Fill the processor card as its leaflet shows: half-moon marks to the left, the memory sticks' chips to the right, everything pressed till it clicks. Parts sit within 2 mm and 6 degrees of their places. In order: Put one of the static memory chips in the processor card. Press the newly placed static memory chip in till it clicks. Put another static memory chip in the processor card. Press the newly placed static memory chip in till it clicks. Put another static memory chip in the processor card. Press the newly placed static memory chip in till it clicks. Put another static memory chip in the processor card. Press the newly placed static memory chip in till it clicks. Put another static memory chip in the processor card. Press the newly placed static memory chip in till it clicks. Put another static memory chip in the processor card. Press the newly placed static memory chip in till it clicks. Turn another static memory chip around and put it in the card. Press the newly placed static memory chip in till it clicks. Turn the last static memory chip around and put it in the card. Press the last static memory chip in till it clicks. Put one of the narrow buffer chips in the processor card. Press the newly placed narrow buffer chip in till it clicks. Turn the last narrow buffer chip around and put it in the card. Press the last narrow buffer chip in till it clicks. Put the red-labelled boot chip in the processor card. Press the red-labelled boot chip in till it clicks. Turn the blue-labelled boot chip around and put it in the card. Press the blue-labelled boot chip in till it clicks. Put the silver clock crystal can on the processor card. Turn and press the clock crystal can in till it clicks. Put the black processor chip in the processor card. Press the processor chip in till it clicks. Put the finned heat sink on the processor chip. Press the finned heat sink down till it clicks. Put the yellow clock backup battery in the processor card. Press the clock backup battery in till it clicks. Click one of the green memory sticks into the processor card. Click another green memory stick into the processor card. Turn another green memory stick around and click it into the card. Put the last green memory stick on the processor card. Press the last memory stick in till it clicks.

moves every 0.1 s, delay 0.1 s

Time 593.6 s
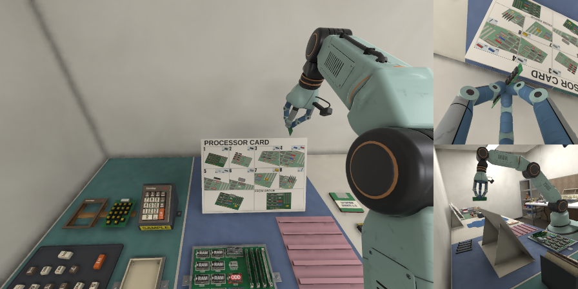C534 R567568379499597525401495515000t500492646i504505646m494505644e558536285

B483500501
hold
hold
hold
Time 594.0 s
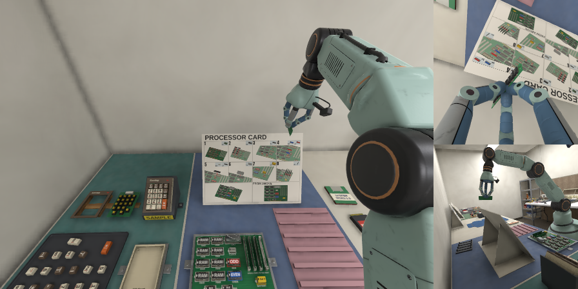C534 R567568378499597525401495515000t500492646i504505646m494505644e559536281

hold
Rt499526481i478480478m526484477
hold
hold
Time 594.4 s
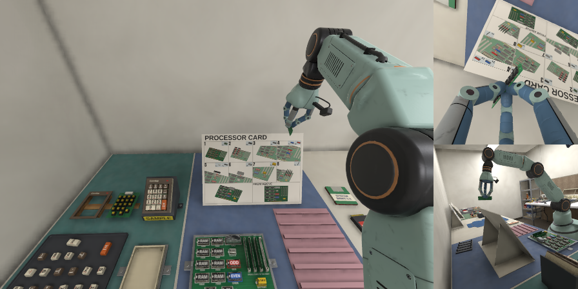C534 R567568378499597525401495515000t500492645i504505646m494505644e558536282

hold
R499502497
R498505494
R495509488499499500500
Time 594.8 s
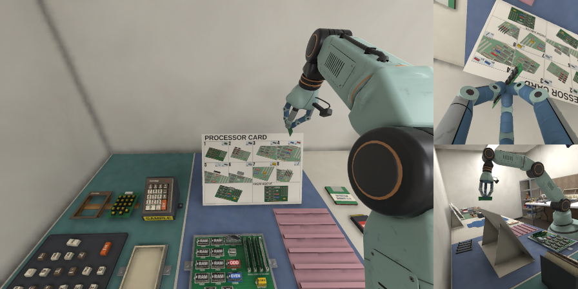C535 R567569378499597525401495515000t500492645i504505646m494506644e558535281

R492514482499498499500
R489521473499498499500
R486527464498498499500
R483532458497497499500
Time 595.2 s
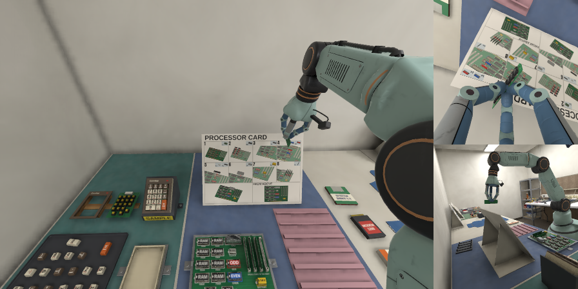C535 R563577368499597523401496512000t500492645i504505646m494506644e556528270

R481536454497496498500
R481538452497496498500
R481538451497496499500
R481538452496496499500
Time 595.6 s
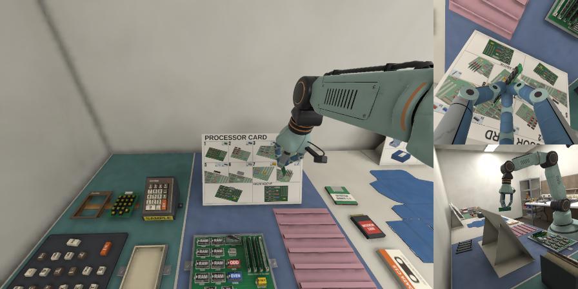C534 R555593348501598520400499507000t500492645i504505646m494506644e553519252

R481538452496497499500
R481538453496497499500
R481539452496496499500
R482539453497496499500i478479479
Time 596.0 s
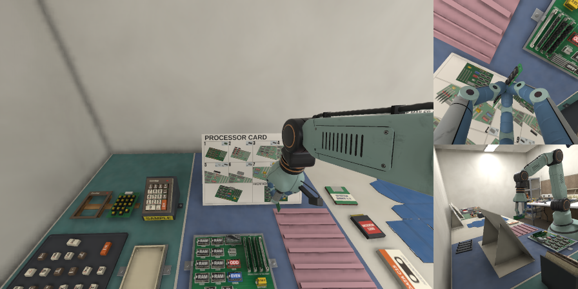C534 R547610327501599515400501501000t500492645i504505646m494506644e553516239

R483539456497496499500
R485539462497497499500
R488538470498498500500
R492532480498498500500
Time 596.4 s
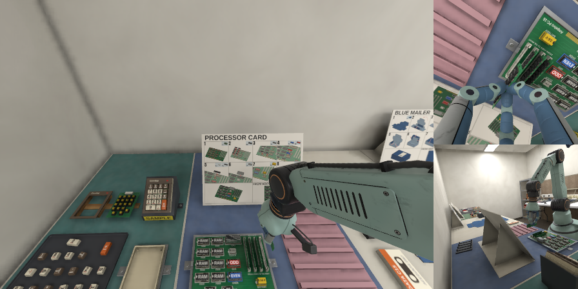C534 R540627310503599512400503496000t500492645i504505646m494506644e554515233

R495525488
R498517494
R500510498
hold
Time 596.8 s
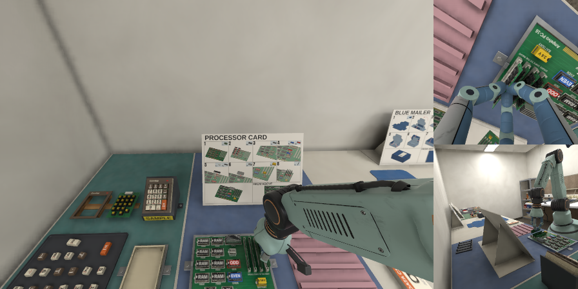C535 R538637305502599511400503494000t500492645i504505646m494506644e553516237

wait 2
R500500500
hold
R500501501
hold
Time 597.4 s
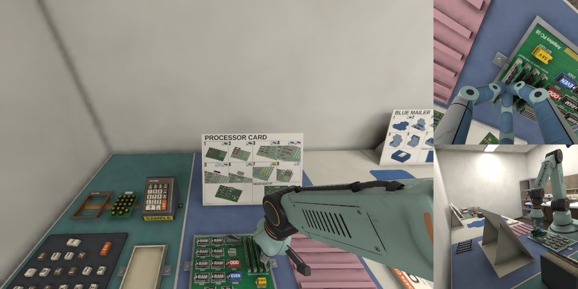C534 R538638305502599511400503495000t500492645i504505646m494506644e553516238

hold
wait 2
R499501501t499527481i479479479
R499502501
R499503501
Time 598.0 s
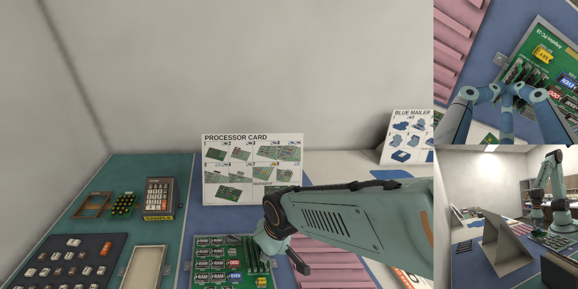C534 R538638305502599511400503494000t500492645i504505646m494506644e553516238

R500504500
R500505500
R500505500
R500504501
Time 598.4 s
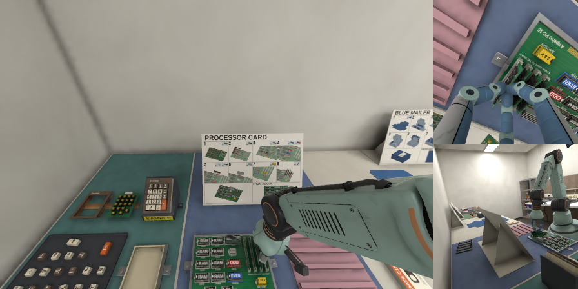C534 R538640305502599511400503494000t500492645i505505646m494506644e553516240

hold
R500502501
hold
hold
R500499501
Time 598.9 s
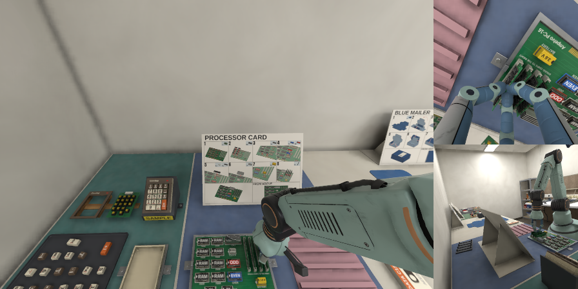C534 R538641305502599511400503494000t500492645i505505646m495506644e552516241

R500497501
R500495501
R500494500
R500494500
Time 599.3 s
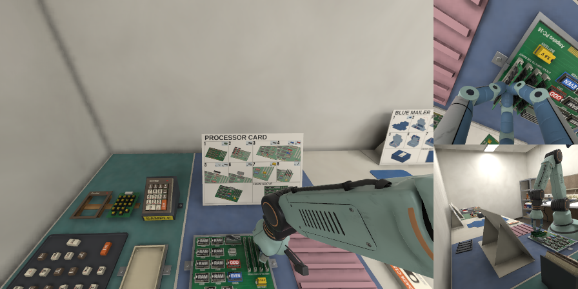C534 R538639305502599511400503495000t500492645i505505646m495506644e553516239

R500496500
hold
hold
hold
R500499500499500500500
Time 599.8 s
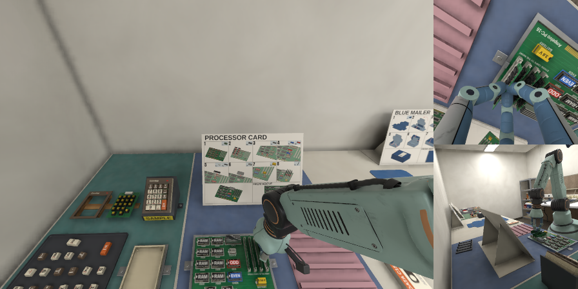C534 R538638305502599511400503495000t500492645i505505646m495506644e553516238

R500500500498501499500
R499500500496501498500
R499500500495501498500
R499501500495501499500
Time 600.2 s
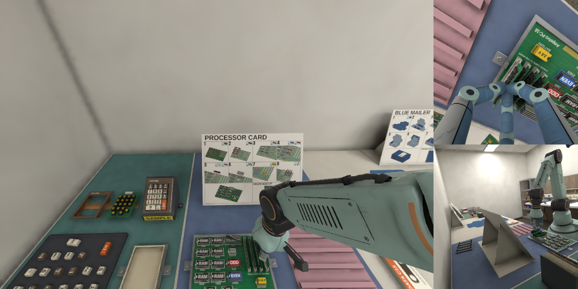C534 R537638305504600506400504495000t500492645i505505646m495506644e553516240

R500501500496501499500
Rt500527480i479479480m525483478
hold
hold
